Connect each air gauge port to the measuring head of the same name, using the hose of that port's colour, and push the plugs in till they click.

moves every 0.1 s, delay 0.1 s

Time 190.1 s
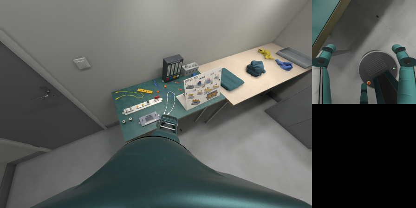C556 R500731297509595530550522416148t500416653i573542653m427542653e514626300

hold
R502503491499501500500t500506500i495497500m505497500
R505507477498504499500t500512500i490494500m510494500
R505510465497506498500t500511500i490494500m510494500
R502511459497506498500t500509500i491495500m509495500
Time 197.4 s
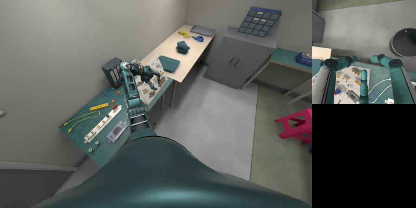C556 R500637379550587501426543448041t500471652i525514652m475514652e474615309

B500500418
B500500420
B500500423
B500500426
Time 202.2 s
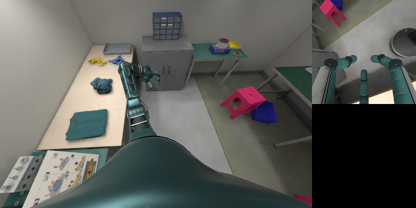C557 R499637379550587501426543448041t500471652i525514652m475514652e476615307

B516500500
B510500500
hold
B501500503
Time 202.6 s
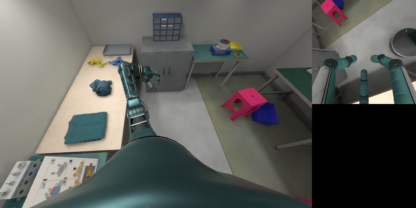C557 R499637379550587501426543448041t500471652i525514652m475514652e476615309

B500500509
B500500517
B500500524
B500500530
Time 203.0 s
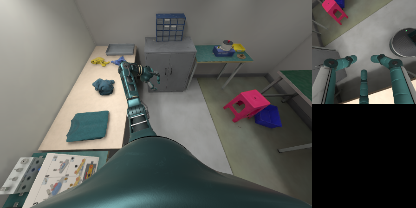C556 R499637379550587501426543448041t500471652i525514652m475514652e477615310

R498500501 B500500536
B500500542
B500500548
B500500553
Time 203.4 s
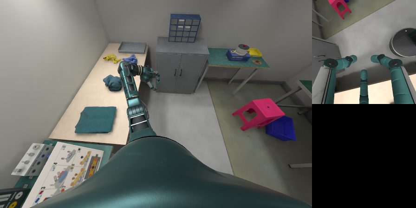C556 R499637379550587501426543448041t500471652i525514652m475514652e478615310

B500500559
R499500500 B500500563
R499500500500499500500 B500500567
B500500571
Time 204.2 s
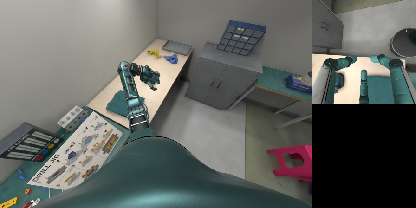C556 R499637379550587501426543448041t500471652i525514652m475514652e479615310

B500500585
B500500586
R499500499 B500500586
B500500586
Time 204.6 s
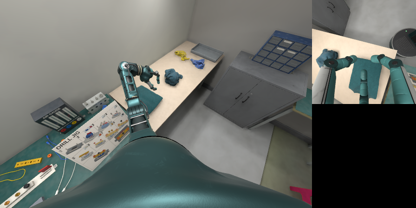C556 R498637379550587501426543448041t500471652i525514652m475514652e476615309

B500500586
B500500584
B500500582
R501500500 B500500580
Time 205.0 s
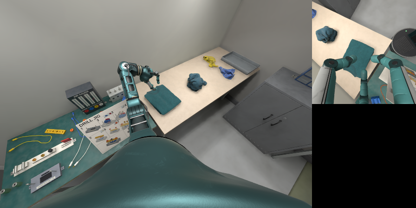C556 R498637379550587501426543448041t500471652i525514652m475514652e479615310

B500500577
B500500574
B500500570
B500500566
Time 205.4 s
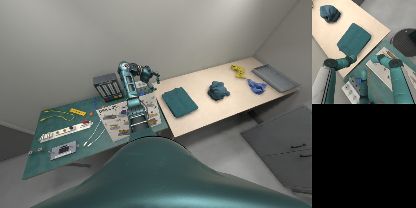C556 R498637379550587501426543448041t500471652i525514652m475514652e478615310

B500500562
B500500557
R501500500 B500500552
B500500546
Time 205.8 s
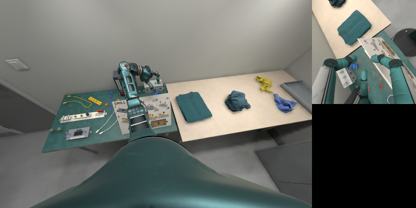C556 R498637379550587501427543448041t500471652i525514652m475514652e478615310

B500500540
R501500500 B500500533
B500500527
B500500521
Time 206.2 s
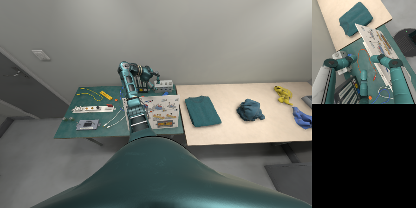C556 R499637379550587501427543448041t500471652i525514652m475514652e477615310

R501500500 B500500515
R502499500500501500500 B500500508
hold
R501500500
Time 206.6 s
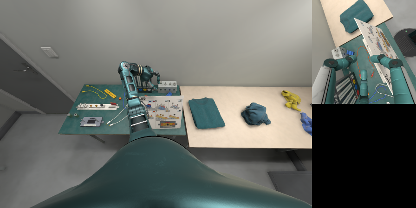C556 R499637379550587501426543448041t500471652i525514652m475514652e476615310

hold
hold
hold
R499511498
R499524496
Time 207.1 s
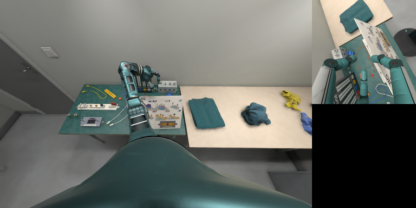C556 R499637379550587501426543448041t500471652i525514652m475514652e476615310

R498536494
R498542493
R498542489500501500500
R499537485
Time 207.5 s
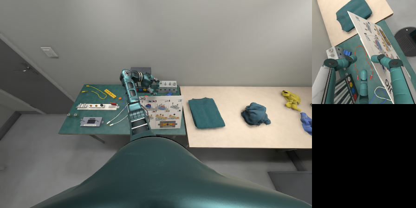C556 R498651377550587501426543448041t500471652i525514652m475514652e477620305

R500528485
R500519488
R500510494
hold
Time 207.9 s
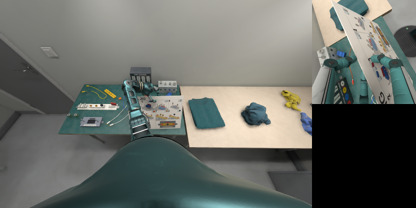C556 R498663371550587501426543449041t500471652i525514652m475514652e478626300

Rt500501500
Rt500503500i498499500m502499500
Rt500505500i496498500m504498500
Rt500505500m504497500
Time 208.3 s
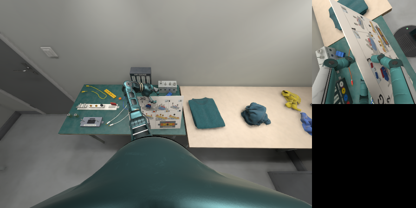C556 R498665370550587500426543449041t500471653i525514652m475514652e478626299

Rt500506500i496498500m504497500
Rt500506500i496498500m504497500
Rt500506499i496498500m504497500
Rt500506499i496498500m504497500
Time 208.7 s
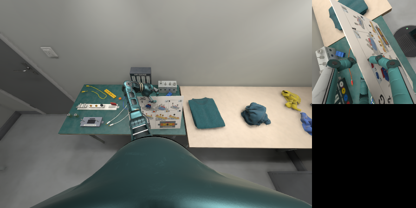C556 R498664370550587500426543449029t500477653i520511652m481511653e478626299

Rt500506500i496498500m505497500
Rt500505500i496498500m505497500
Rt500505500i496498500m505497500
Rt500506499i501500500m505497500
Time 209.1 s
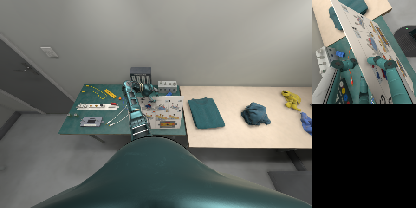C556 R498664370550587500426543449018t500483653i516509653m486508653e478626299

Rt500507499m505497500
Rt500507499m505497499
Rt500506500m505497500
Rt500506500m505497500
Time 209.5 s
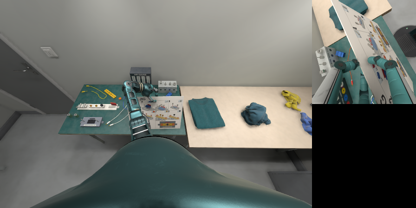C556 R498664371550587500426543449011t500488653i517510653m492505653e478626299

Rt500505499m502499500
Rt500507496i491495496m507496495
Rt500512492i484491492m513492490
Rt500516490i480488488m517490486
Ri481489489
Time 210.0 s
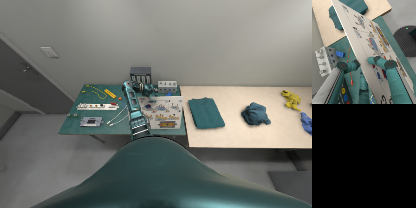C556 R498664370550587500426543449005t500491653i516509652m497502651e478626299

Rt500512493i485491492m511494492
Rt500508496i491495496m505497497
Rt500506497i494496497m503498498
R500501498
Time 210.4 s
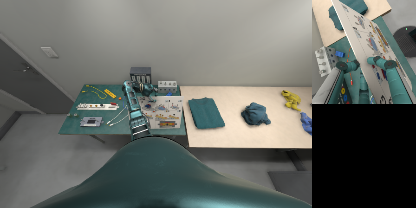C556 R498664371550587500426543448004t500490653i516509652m497502651e478626300

R500498494
R500495488
R500493483
R501492480
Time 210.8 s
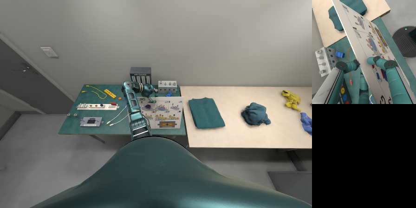C556 R498663367550587500426543449005t500490653i515509652m496502651e478628297

R501491478t500508496i493496497m506497496
R501491477t500509496i493496497m507496496
R501492477t500510495i493496497m508495495
R501493477t500511494i493495496m509495494
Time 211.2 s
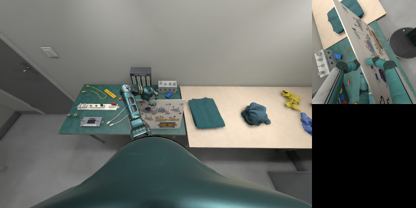C556 R498659358550587501426543449002t500491652i513507651m496502651e479633290

R501494478t500511494i492495496m511494493
R501495480t500512494
R500495483t500511494i490494494m512493492
R500496487t500513493i489493493m514492491
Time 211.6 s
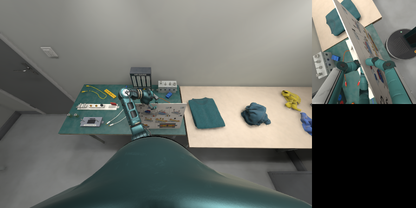C556 R498657350550587501426543449001t500492652i511507650m496502651e481638284

R501498493i488493493m515491490
Rt500514492i487493492m516491489
Ri487492492m517490488
hold
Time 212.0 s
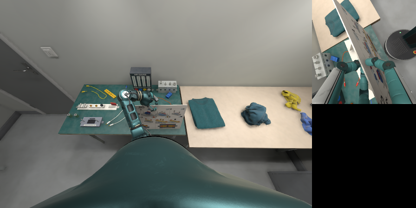C556 R498656346550587500426543449000t500492652i511506650m496502651e481639281

R499497500
R499491500
R500485500
R503480498
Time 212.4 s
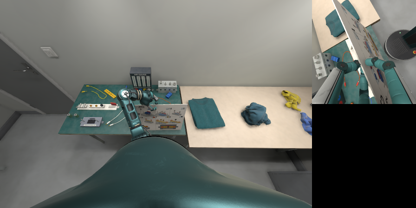C556 R498654346550587500426543449000t500492652i511506650m496502651e481639282

R508477496
R517480493500501500500
R525487490
R530494488500502500500
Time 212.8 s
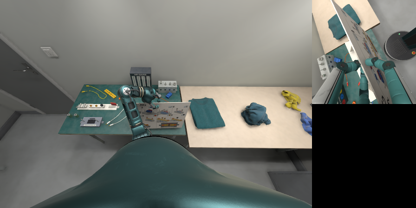C556 R503646344550587500425543450000t500492652i511506650m496502651e482638283

R532498487
R532499487500502499500
R531499488500502499500
R531499488500502499500
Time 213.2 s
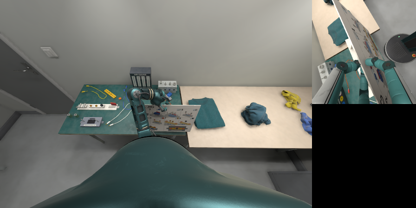C556 R517645339550587499424543452000t500492652i511506650m496502651e487641279

R531499487500502500500
R531498487500502500500
R531498488500502500500
R531499488500502499500
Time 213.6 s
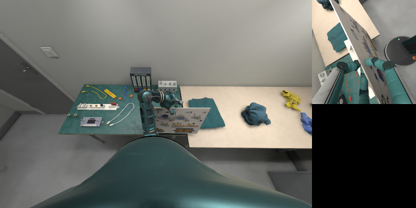C556 R530645333550587497422543454000t500492652i511506650m496502651e493643275

R532499487500502499500
R531499487500502500500
R531498488500502500500
R531498488500502499500
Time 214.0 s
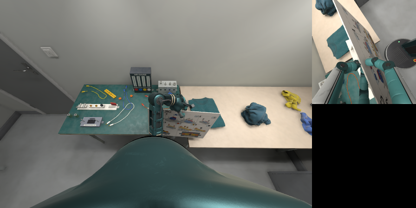C556 R542645328549587496421543456000t500492652i511506650m496502651e498645272

R531499487500502499500
R532499488500502500500
R532499490500502500500
R532498492500502499500
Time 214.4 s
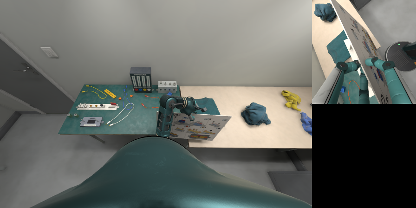C556 R558645322549587494420543459000t500492652i511506650m496502651e503645269

R532498494500502499500
R533498496500502500500
R533499496500502500500
R533499496500502499500
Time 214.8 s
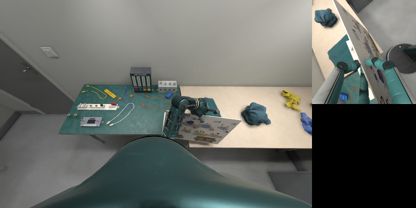C556 R572645320549587492418543461000t500492652i511506650m496502651e508644270

R533498496501502499500
R533498496501502500500
R533498496500502500500
R533499496500502499500
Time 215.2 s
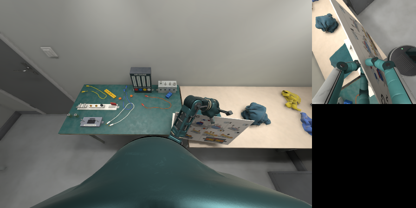C556 R587645318549587491417543464000t500492652i511506650m496502651e514643272

R533498497500502499500
R533498496500502500500
R533498496500502500500
R533499496500502499500
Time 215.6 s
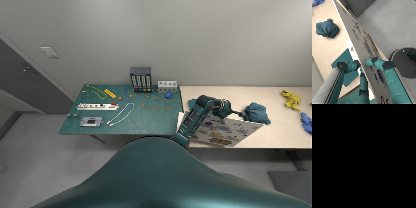C556 R600645316548587489416543466000t500492652i511506650m496502651e522640274

R532498496500502499500
R530498496
R527498497501501499500
R523498497501502499500
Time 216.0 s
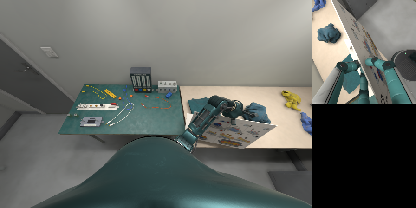C556 R615645314548587488415543468000t500492652i511506650m496502651e530636276

R518498498
R510498499
hold
hold
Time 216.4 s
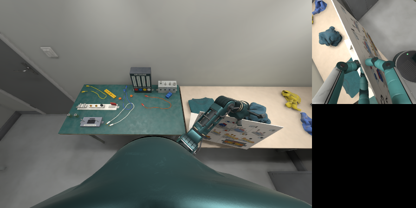C556 R622645313549587488415543470000t500492652i511506650m496502651e534633277

hold
hold
hold
hold
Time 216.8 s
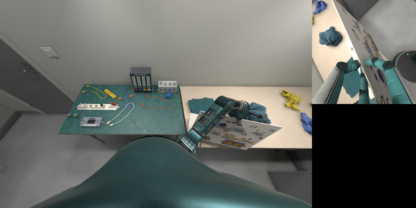C556 R622645314549586488415544470000t500492652i511506650m496502651e534633277

R498498500
R498498500
hold
hold
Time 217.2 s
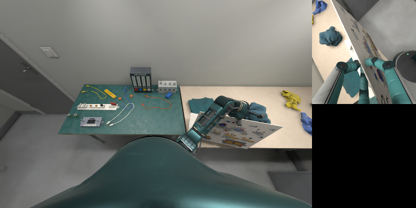C556 R621645314549586488415544470000t500492652i511506650m496502651e534634277

R502505502
R504513505
R503518504
R501520502
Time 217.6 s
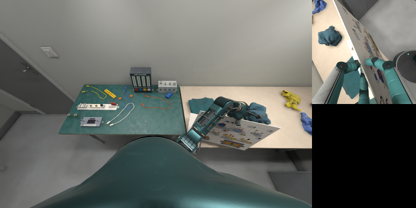C556 R623649315549586488415544470000t500492652i511506650m496502651e534633277

R499521500500500500500
R499521501
R501516507
R502512513
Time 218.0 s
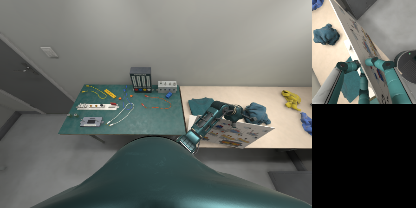C556 R623659316548587488415543470000t500492652i511506650m496502651e532635276

R504507519
R504505521
R504504521
R503505519
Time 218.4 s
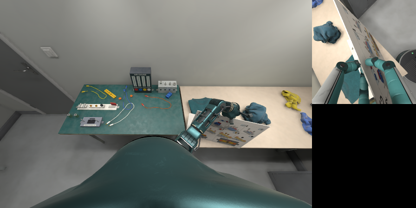C556 R625662324549587488415543470000t500492652i511506650m496502651e534632280

R502505515
R502504511t500515492
R501503506
hold
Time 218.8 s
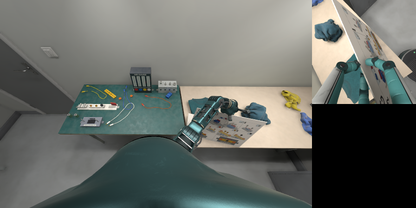C556 R626664329549586487415543470000t500492652i511506650m496502651e537628285

Rm516491488
hold
R500499500500500500500
hold
hold
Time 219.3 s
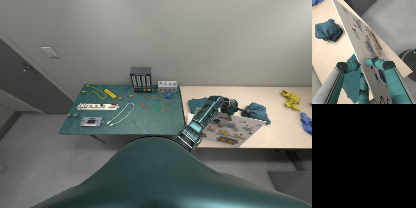C556 R626664330549586487415543469000t500492652i511506650m496502651e537627285

hold
R499499500500500500500
hold
Rt500515491
Rt500514491
R500499500t500513492m514492489
R500500500t500505496i494496496m506496495
Rt500498500i500500501m498501500
Rt500497500i501500500m497502500
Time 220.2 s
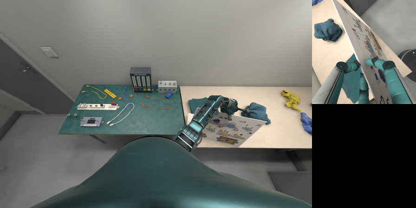C556 R626664330548587487415543469000t500492652i511506650m496502651e537627285

Rt500496500i501501500m497502500
Rt500497500i502501499m497502500
Rt500497500i503501500m497502501
Rt500490500i510506501m489506501
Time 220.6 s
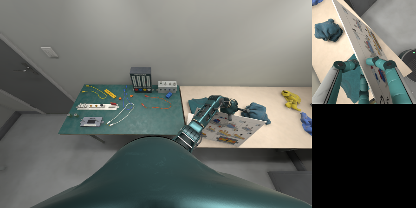C556 R626664330549586487415543469008t500487652i513507650m492504651e537627285

Rt500486500i514508502m485509501
Rt500487500i513508502m486508501
Ri508504501m491505501
Ri502501500
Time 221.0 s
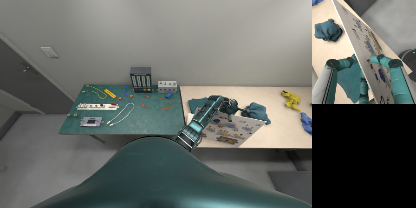C556 R626664330549586487415543469037t500474652i525515652m479512652e537627285

Ri499499500
R501497501501500500500i497498500
R502492504
R502485507
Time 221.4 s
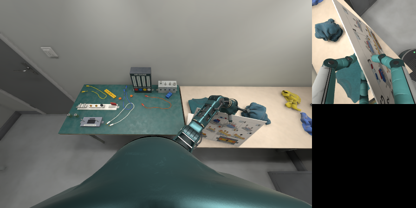C556 R626663330548587487415543470042t500471652i527515652m475514653e537627285

R502480510
R502478510
R502481509
R501487506
